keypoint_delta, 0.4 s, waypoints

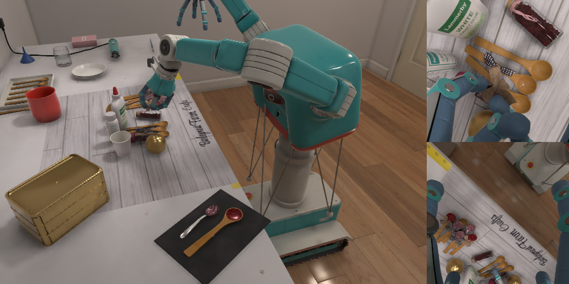R -49 330 1179, 0 100 0, 30 0 -95, 126, tips 0 -73 123, 72 0 123, 0 72 123, -72 0 123. L -187 507 882, -40 91 8, 18 -1 98, 69, tips 0 100 104, 23 0 124, 0 17 79, 2 0 115. Camera 599, 0 58 81, 100 0 0

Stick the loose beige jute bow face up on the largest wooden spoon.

R500500500 L550500404490501484510500490t500500499i499500499m500500500r501500499
